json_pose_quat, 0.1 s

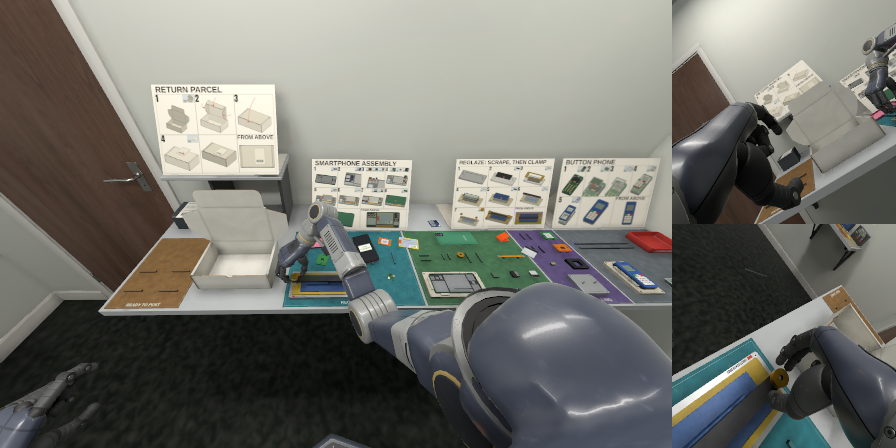R 566 -153 59, 0 0 -100, 9 100 0, 34, tips 15 22 124, 24 72 125, 7 71 125, -10 40 66, -22 39 60. L 430 280 173, 64 -51 -57, -45 35 -82, 42, tips 15 -8 118, 15 -86 119, 7 -44 74, -10 -40 66, -21 -39 60. Base. Head -30 40. Camera 107 -42 663, 66 -38 -65, -50 -87 0
{"right": {"position": [0.566, -0.153, 0.059], "rotation": [0.001, 0.047, 0.999, 0.000], "gripper": 0.034, "thumb": [0.015, 0.022, 0.124], "index": [0.024, 0.072, 0.125], "middle": [0.007, 0.071, 0.125], "ring": [-0.010, 0.040, 0.066], "little": [-0.022, 0.039, 0.060]}, "left": {"position": [0.430, 0.280, 0.173], "rotation": [0.202, -0.389, 0.797, -0.415], "gripper": 0.042, "thumb": [0.015, -0.008, 0.118], "index": [0.015, -0.086, 0.119], "middle": [0.007, -0.044, 0.074], "ring": [-0.010, -0.040, 0.066], "little": [-0.021, -0.039, 0.060]}, "base": [0.000, 0.000, 0.000], "head": [-0.524, 0.699]}

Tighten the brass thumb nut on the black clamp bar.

{"right": {"position": [0.566, -0.153, 0.058], "rotation": [0.000, -0.004, 1.000, 0.000], "little": [-0.021, 0.039, 0.060]}, "left": {"rotation": [0.201, -0.390, 0.797, -0.415], "middle": [0.007, -0.043, 0.073], "little": [-0.021, -0.039, 0.059]}, "base": [0.000, 0.000, -0.001], "head": [-0.521, 0.699]}
